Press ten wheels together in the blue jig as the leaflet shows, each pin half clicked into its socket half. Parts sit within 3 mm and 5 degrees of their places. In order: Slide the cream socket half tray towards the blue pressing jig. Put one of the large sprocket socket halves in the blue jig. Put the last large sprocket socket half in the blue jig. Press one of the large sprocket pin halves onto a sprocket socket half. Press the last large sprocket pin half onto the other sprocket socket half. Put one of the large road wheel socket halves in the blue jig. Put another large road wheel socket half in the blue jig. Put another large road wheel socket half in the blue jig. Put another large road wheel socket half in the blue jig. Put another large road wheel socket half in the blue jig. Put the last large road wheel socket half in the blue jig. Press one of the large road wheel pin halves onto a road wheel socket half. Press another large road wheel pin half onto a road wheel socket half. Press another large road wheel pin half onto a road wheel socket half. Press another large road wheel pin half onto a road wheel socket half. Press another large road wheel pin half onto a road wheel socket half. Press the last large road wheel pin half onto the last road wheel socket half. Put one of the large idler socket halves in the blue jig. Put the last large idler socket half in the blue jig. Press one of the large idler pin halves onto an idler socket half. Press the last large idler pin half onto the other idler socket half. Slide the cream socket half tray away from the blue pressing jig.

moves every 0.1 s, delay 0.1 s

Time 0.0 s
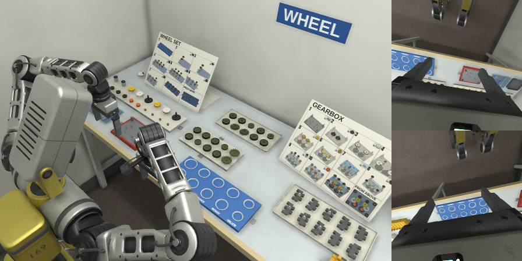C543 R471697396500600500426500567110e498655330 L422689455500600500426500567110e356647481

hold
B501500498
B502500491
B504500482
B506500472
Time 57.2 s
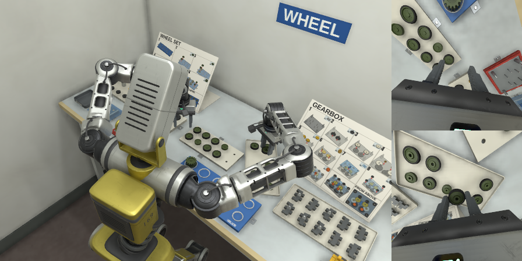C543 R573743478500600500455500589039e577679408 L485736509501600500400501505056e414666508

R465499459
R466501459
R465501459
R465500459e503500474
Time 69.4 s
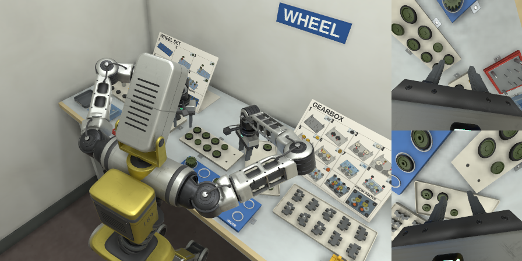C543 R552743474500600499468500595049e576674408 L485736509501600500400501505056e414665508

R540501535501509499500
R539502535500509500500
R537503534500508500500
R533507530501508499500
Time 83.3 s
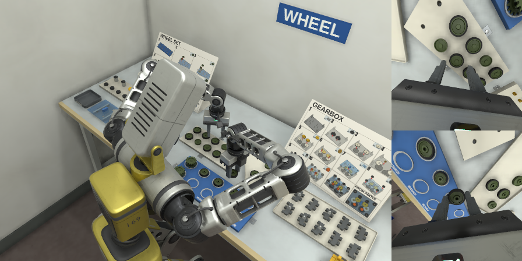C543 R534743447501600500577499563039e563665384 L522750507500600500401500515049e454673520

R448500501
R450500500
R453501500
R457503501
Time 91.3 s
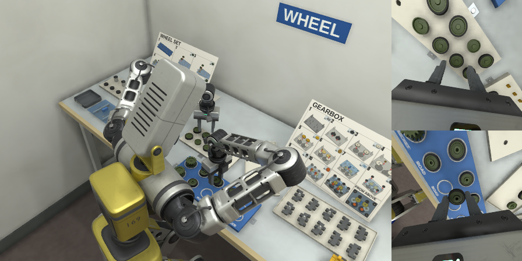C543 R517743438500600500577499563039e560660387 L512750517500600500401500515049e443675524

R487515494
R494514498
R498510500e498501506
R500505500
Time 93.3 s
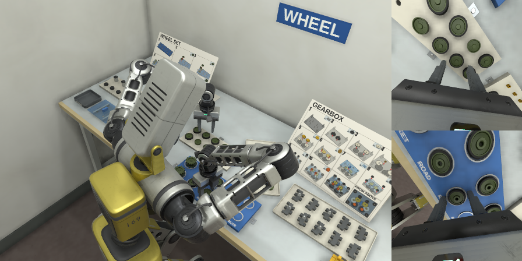C543 R511758435500600500577500563051e559666396 L512750517500600500401500515049e443675524

R500495500
R500486500
R505475502
R513466505
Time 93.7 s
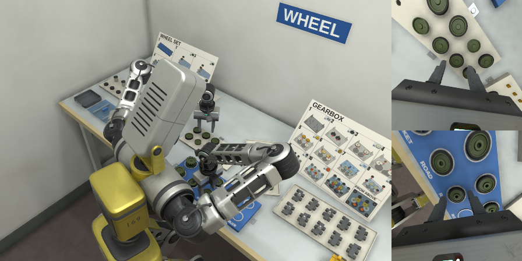C543 R511754435500600499577500563051e559664395 L512750517500600500401500515049e443675524

R526467509
R539479514
R548491517e509505482
R551497518e508508488
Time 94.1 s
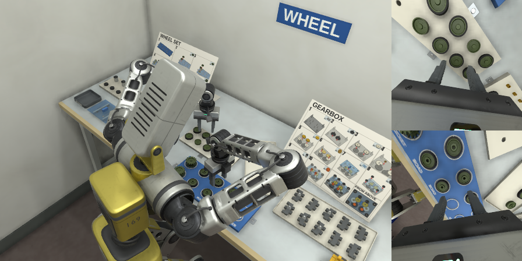C543 R524743440500600500577500563051e561661385 L512750517500600500401500515049e443675524

R551499519e507510492
R551500519e506512497
R551501518e505512500
R550500519e504511504
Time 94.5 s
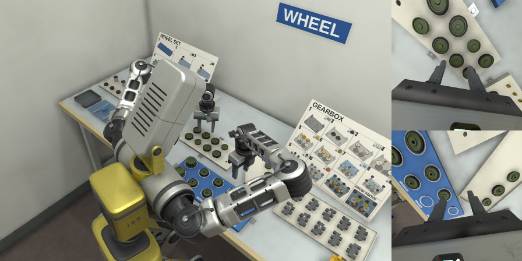C543 R546742448499600499577501563051e565666381 L512750517500600500401500515049e443675524

R549501519e502511508
R548502518
R543506516
R536511514
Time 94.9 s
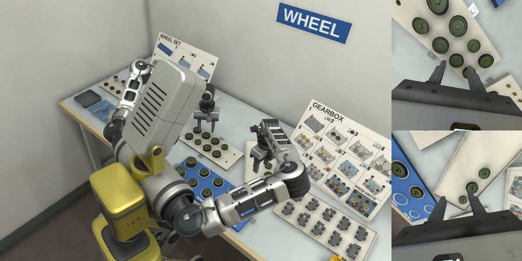C543 R567743455499600499577501563051e566671384 L512750517500600500401500515049e443675524

R525516510
R513520506
R505518503
R502513501
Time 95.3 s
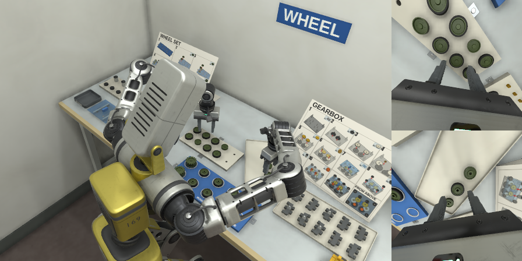C543 R576750459500600499577501563051e566678389 L512750517500600500401500515049e443675524

R500508500
hold
hold
hold
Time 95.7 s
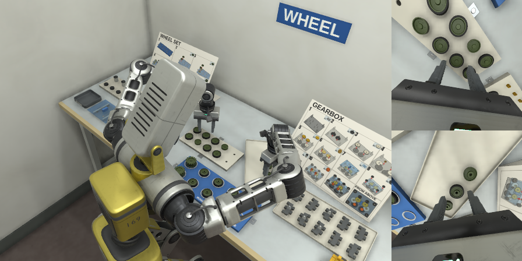C543 R577753459500600499577500563051e566680390 L512750517500600500401500515049e443675524

R500505500
R499510500501500500500
R499514500
R500514499
R500512500
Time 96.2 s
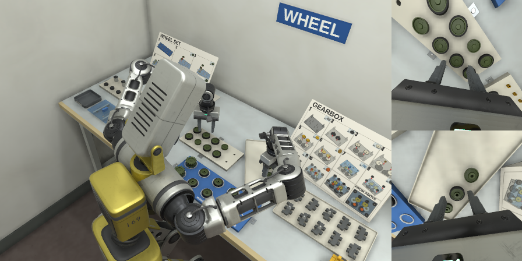C543 R576757459500600500577500563051e567682390 L512750517500600500401500515049e443675524

R500509500
R500505500
hold
hold
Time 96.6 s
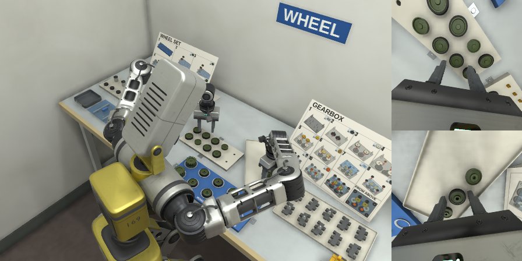C543 R576761459500600500577500563051e567684390 L512750517500600500401500515049e443675524

R500500500500500500460
R500500500500500500460
R500500500500500500460
R500500500500500500490
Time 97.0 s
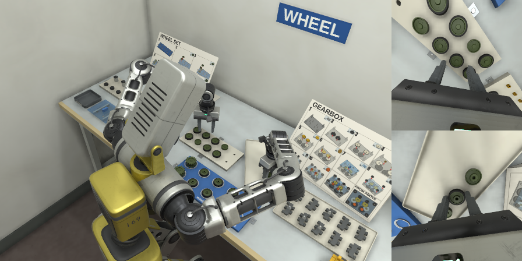C543 R576761459500600500577500563039e567684390 L512750517500600500401500515049e443675524

R500498500500500500490
R500492500500500500490
R500483500
R497470498
R492461494e498475490
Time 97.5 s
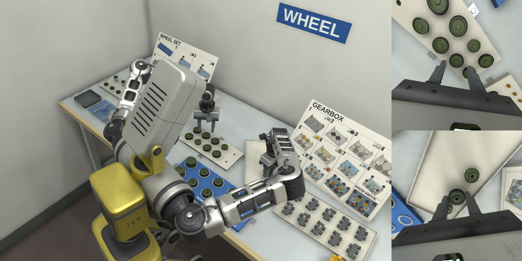C543 R576756458500600500577500563039e567682390 L512750517500600500401500515049e443675524

R479466485
R467478477
R461489472
R459496470
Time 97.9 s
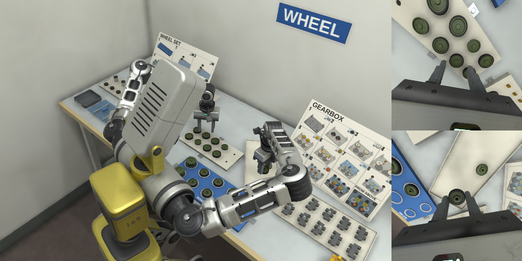C543 R566743451501600501577499563039e567672382 L512750517500600500401500515049e443675524

R458500470
R458500470e498488482
R458500471
R458501470
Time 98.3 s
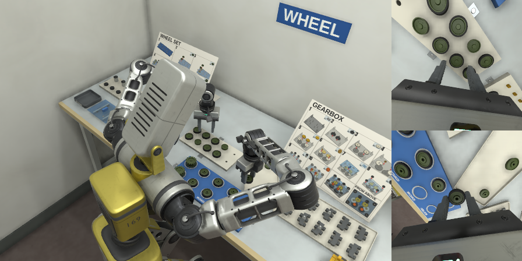C543 R548742438501600501577499563039e567667373 L512750517500600500401500515049e443675524

R460501472
R463502474
R468504477e497493498
R473507481e497494502
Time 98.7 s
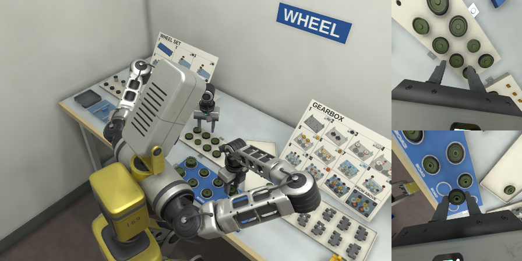C543 R532743427500600501577499563039e566663368 L512750517500600500401500515049e443675524

R482512488
R491515494
R497513497
R499509499
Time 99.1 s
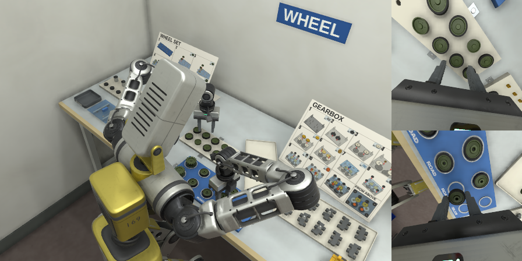C543 R525748422500600500577500563039e565663370 L512750517500600500401500515049e443675524

hold
R500501501
R500500500
hold
R500501500 L500501500
R500506501 L500506499500499500500
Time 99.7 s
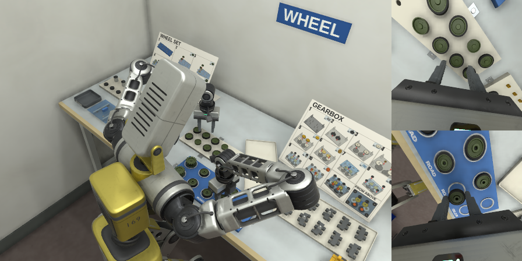C543 R525750422500600500577500563039e566664371 L512750517500600500401500515049e443675524

R500511501 L500511499
R500515500 L500515500e504502500
R500516500 L500517500
R500514500 L500514500
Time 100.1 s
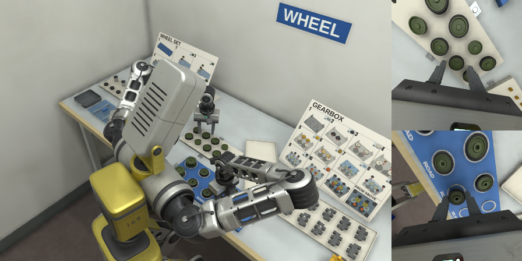C543 R525754422500600500577500563039e566666373 L512754517500600500401500514049e444676524

R500510500 L500511500
R499505500
hold
R500501500 L500500500
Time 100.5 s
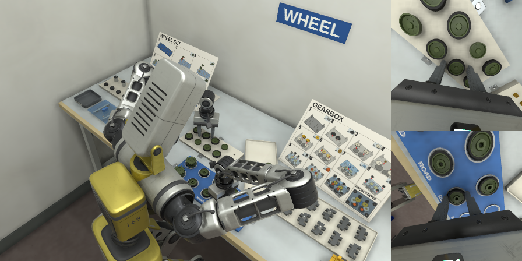C543 R525758422500600500577500563039e567669375 L512759516500600500401500514049e445678524

hold
R500501500500500500510 L500500500500500500460
L500500500500500500460
L500500500501500500461
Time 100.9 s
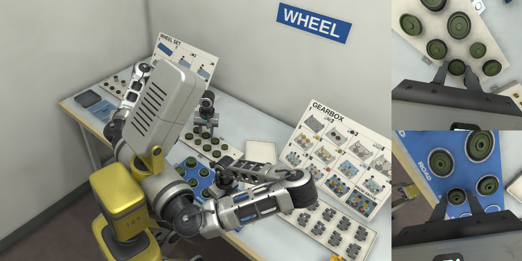C543 R525758422500600500577500563049e567669375 L512759516500600500401500514039e445678524

hold
R500498500 L500499500500500500500
R500492500 L500492500
R500483500 L500482499
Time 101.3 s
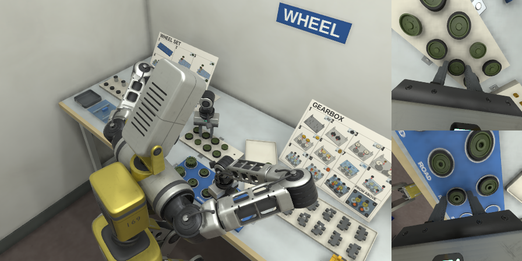C543 R525758422500600500577500563049e567669375 L512759516500600500401500514038e445678524

R500469500 L500470493
R502459499e492478481 L499463485
R512458497 L498469470
R525464495 L497482456e505484494
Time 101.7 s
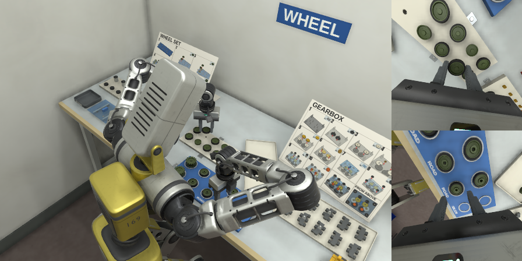C543 R526744422500600501577499563049e565662369 L511746512501600501401500514038e442673523

R537477491 L498492449e512486493
R545489489 L497498448e516488492
R549497488499500500500 L497500448
R550500488 L497500448
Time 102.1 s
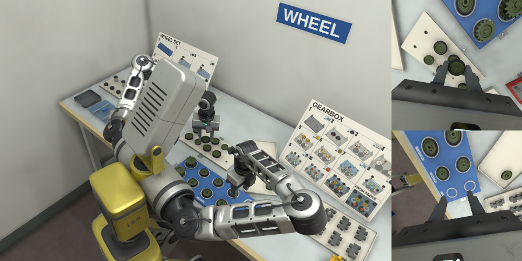C543 R542735418500600501577500563049e565663353 L510743490500600501401500514038e447667520

R550501488 L497500450
R550502488 L497502453
R549501488e498507485 L498504459
R546501489 L498507466
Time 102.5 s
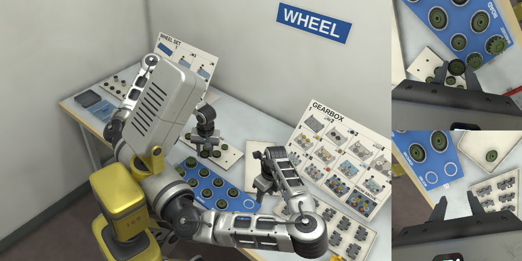C543 R564735413499600500577500563049e565669342 L509743469500600501401500514038e457663515

R536500492 L499511477e518498490
R524501494 L500515488
R512500497 L500513496
R504500500 L500509499
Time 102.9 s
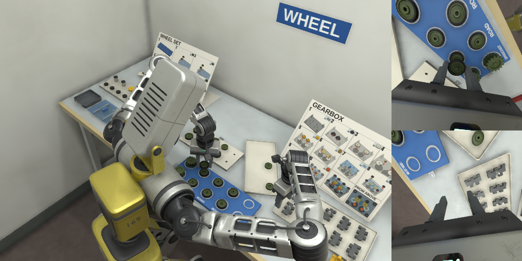C543 R578736409500600500577500563049e565671339 L509748461500600500401500514038e466663511

L499505500
hold
hold
hold
hold
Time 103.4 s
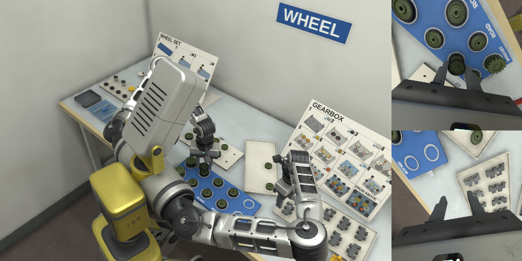C543 R578736409500600500577500563049e565672339 L508750461500600500401500514038e467664511

L501503500
L501506500
L501507500
L500507500
L500507500
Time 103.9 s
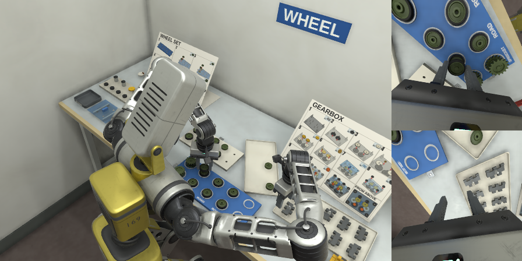C543 R578736410500600500577500563049e565672339 L509752461500600500401500514038e468665511

L500508500
L500509500
L500509500
L500509500
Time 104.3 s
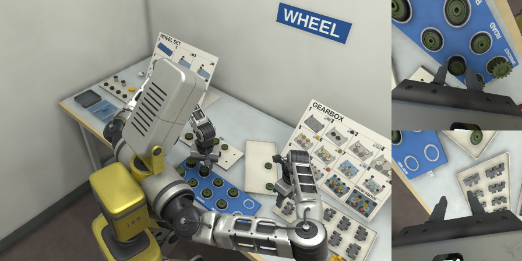C543 R578736410500600500577500563049e565672339 L509755461500600500401500514038e469667511

L500512500
hold
L500510500
L500503500
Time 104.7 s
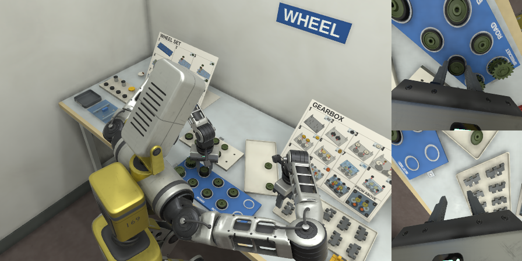C543 R578735409500600500577500563049e565671339 L509756461501600501401501514038e469667511

L500495500
L500494500
L500495500
hold
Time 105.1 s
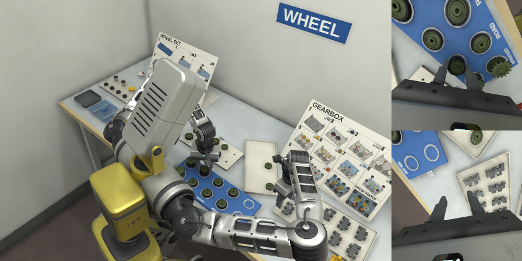C543 R578736409500600500577500563049e565672339 L509754461500600500401500514038e469667511

hold
hold
L500503500
L500506500
L500505500e502500499
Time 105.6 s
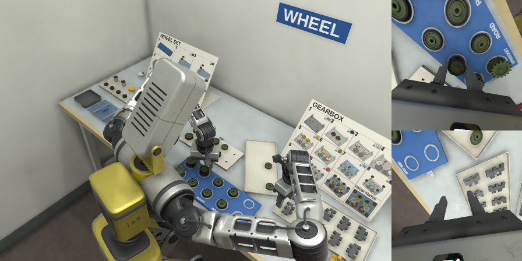C543 R578735410500600500577500563049e565672339 L509755461500600500401500514038e469667511

L500502501e501498498
hold
hold
L500501500500500500510
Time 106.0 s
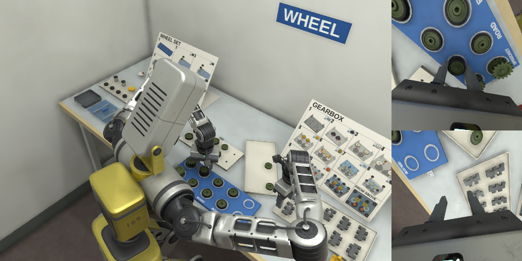C543 R578736409500600500577500563049e565672339 L509755461500600500401500514038e469667511

hold
hold
hold
L500495500
L500485500
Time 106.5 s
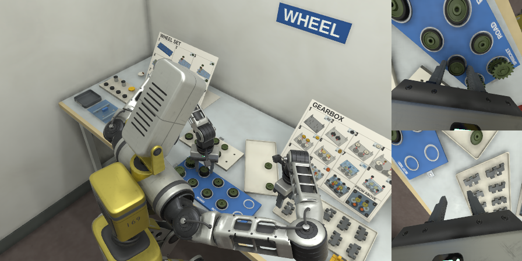C543 R578736410500600500577500563049e565672339 L509756461500600500401500514048e469667511

L504476507
L511470521
R500500500 L518474533
L522486541
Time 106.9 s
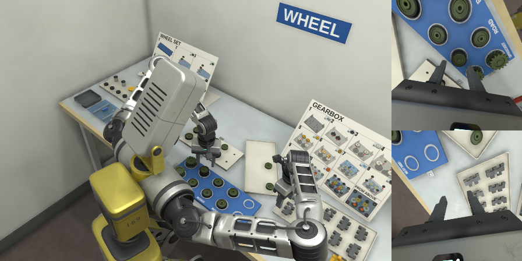C543 R578736409500600500577500563049e565672339 L511746465500600500401500514048e464664512

L523497543e493507507
L521504539e498508505
L516509529e502509503
L510516518
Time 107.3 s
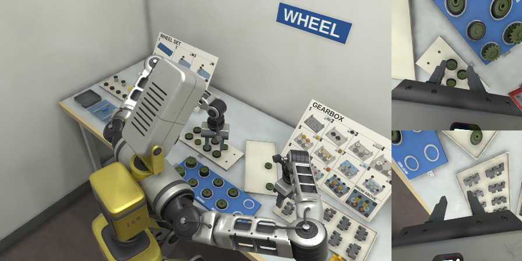C543 R578735410500600500577500563049e565671339 L520743482500600500401500514048e460666515

L505516509
L502513503
L500508501
hold
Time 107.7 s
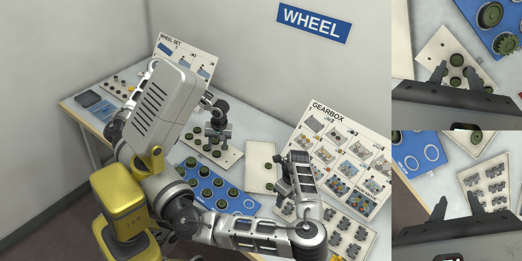C543 R578736409500600500577500563049e565672339 L523749487500600500401500514048e462670516

hold
hold
L500505500
L499511500
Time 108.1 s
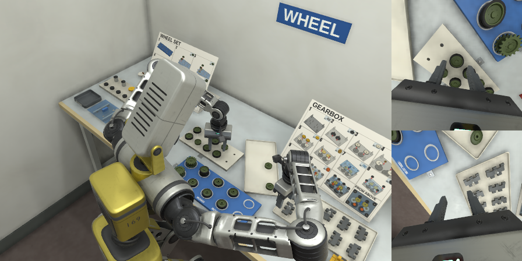C543 R578736409500600500577500563049e565672339 L523750487500600500401500514048e462670516

L499516500
L500517500
L500515500
L500510500
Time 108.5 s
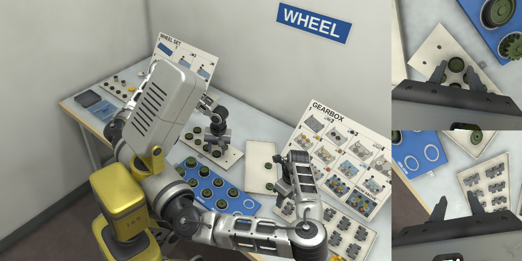C543 R578736409500600500577500563049e565672339 L523757487500600500401500514048e463673517

L500505500
hold
hold
L500500500500500500460
L500500500500500500460
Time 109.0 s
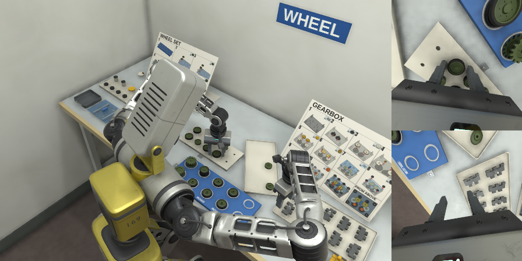C543 R578736409500600500577500563049e565672339 L523759487500600500401500514048e464675517

L500500500500500500461
hold
L500499500
L500492500
L499481499e496489498
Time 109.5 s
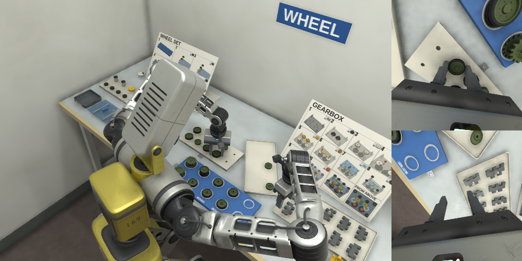C543 R578736409500600500577500563049e565672339 L523759487500600500401500514038e464675517

L495469493e492481497
L490463485e490479497
L482470473e492481496
L475483462e496483494
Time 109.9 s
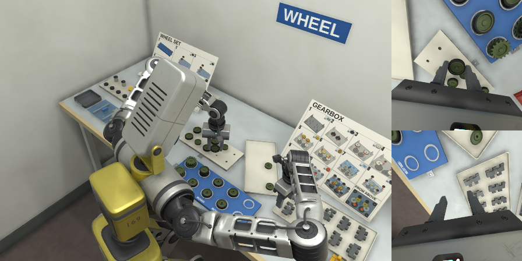C543 R578735409500600500577500563049e565672339 L520745483501600500401501514038e460668516

L472493456e502486492
L471498455e506488491
L471501456e510489489
L472502458e513489487
